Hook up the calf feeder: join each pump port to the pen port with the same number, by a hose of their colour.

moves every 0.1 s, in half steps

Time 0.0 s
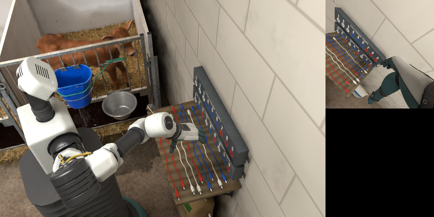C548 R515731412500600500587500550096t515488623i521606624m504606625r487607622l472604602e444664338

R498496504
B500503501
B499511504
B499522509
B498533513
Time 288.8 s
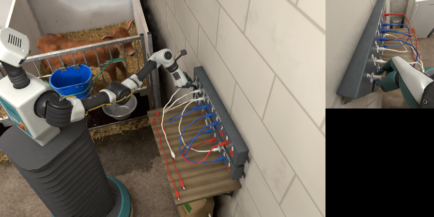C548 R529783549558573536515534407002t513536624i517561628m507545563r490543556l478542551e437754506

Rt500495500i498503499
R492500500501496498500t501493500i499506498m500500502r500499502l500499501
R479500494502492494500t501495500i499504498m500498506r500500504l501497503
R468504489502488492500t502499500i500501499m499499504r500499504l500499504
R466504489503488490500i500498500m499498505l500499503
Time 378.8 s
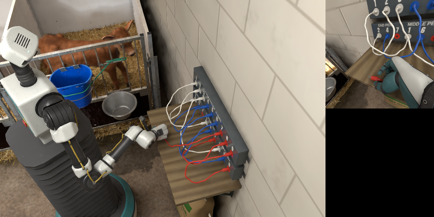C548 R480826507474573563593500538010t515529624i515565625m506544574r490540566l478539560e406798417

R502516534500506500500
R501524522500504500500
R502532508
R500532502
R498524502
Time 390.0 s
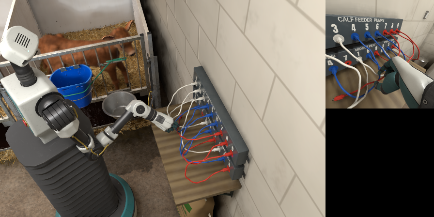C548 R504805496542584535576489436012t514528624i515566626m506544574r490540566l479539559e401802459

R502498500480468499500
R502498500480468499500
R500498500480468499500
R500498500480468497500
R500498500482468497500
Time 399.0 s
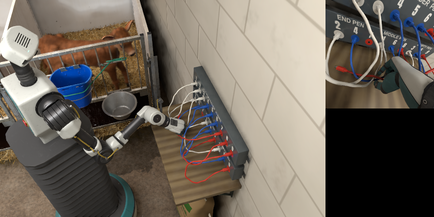C548 R510823501507596526599495489009t515530624i516563626m506544574r490541566l478539560e414800452

hold
hold
Rt500504500i500494500
hold
Rt500504500i501494500
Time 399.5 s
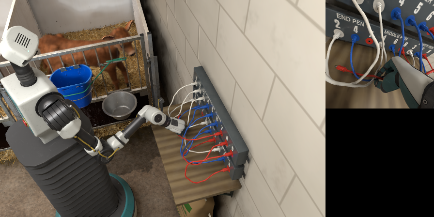C548 R510823501506597525599497489003t515533624i516558626m506544574r490541566l478539560e415800452

Rt500504500i501494500
Rt500504500i501494500
Rt500504500i501493499
Rt500505500i501493498
Rt500506500i501493498
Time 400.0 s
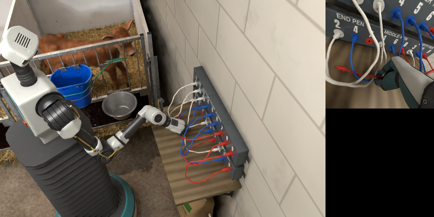C548 R510823501506597525599497489000t515536625i517552626m506544574r490541566l478539560e415800452

Rt500507499
Rt500509499
Rt500507499i500497499
Rt501510497i501493498m500500499r500500499l501501499
Rt502514495i502488496m500500497r500500497l501501497
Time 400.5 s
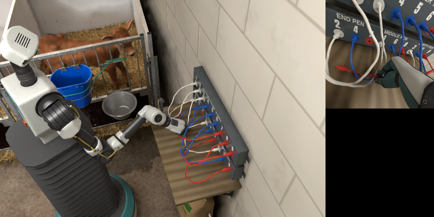C548 R510823501506597525599497489000t515539626i517552626m506544574r490541565l479539559e415800452

Rt502516494i502486494
R498496500i502486495m500500497r500500497l501500497
R498486498m500500497r500500497
R496476496m500500497l500500498
R495462490m500500497r500500497l500500498
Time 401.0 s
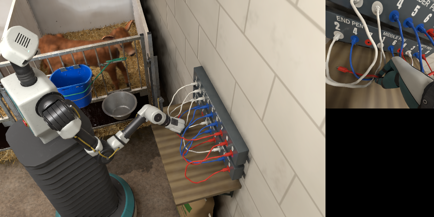C548 R509821501506597525599497489000t515540625i517550625m506544569r490540561l479540555e416799452

R493454486m500500497l500500498
R493452482m500500497r500501497l500501498
R493456482m500500497l500501498
R495472488t501514495m500500497r500501498
R496486496m500501498l500501499
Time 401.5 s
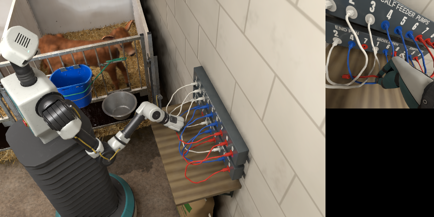C548 R508812497506596526599497489000t515540625i517550625m506544564r490541557l479541552e418799449

Rr499501499l500501499
Rm500501499r499501499
hold
R494492492496498496500r500501499
R487482473488496491500
R482474459483492487500
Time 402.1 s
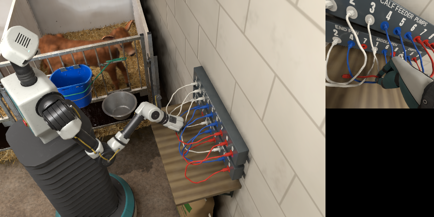C548 R508811494508597522599494490000t515540625i517550625m506545563r490543556l478542551e417799447

R480472457483492487500
R480472457483492489500
R482468457484490495500
R484466455486488497500
R484466457488488499500
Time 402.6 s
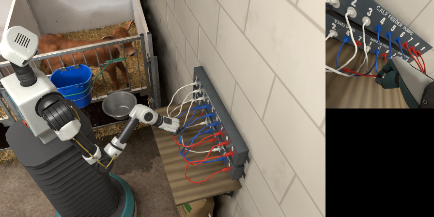C548 R504805484514598511599486499000t515540625i517550625m506545562r490543556l478542551e416799437

R482468461488488501500
R480470465486486503500
R478472469484482503500
R473476473484478505500
R471486474486480505500
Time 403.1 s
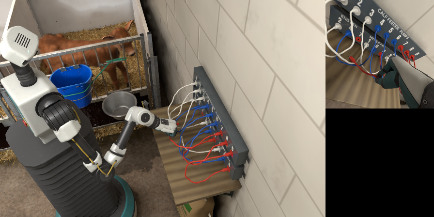C548 R499797473512599499598488515000t515540625i517550625m506545562r490543556l478542551e421795422

R471500478490484503500
R477510485
R486506495498496502500
hold
hold
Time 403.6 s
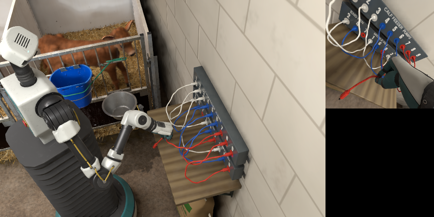C548 R494798469510599495597491523000t515540625i517550625m506545562r490543556l478542551e420792413

hold
hold
hold
hold
hold
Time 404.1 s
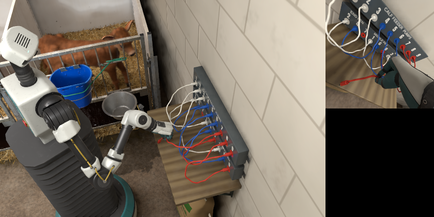C548 R494798469510599495597492523000t515540625i517550625m506545562r490543556l478542551e420792414

hold
hold
hold
hold
hold
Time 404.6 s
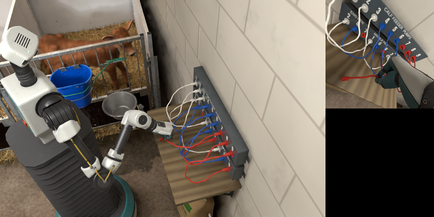C548 R494798469510599495597492523000t515540625i517550625m506545562r490543556l478542551e420792414

hold
hold
hold
hold
hold
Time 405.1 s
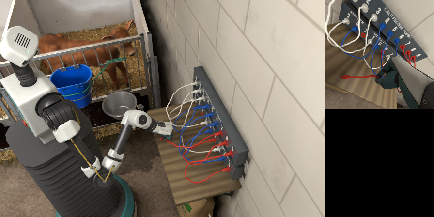C548 R494798469510599495597492523000t515540625i517550625m506545562r490543556l478542551e420792414

hold
hold
hold
hold
hold
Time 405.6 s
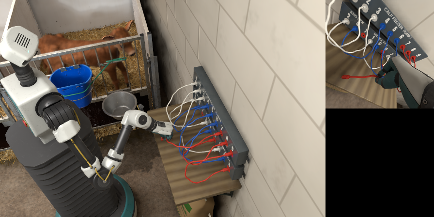C548 R494798469510599495597492523000t515540625i517550625m506545562r490543556l478542551e420792414

hold
hold
hold
hold
hold
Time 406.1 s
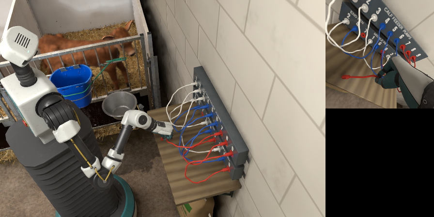C548 R494798469510599495597492523000t515540625i517550625m506545562r490543556l478542551e420792414

hold
hold
hold
R501508526502500500500
R504520544506500500500
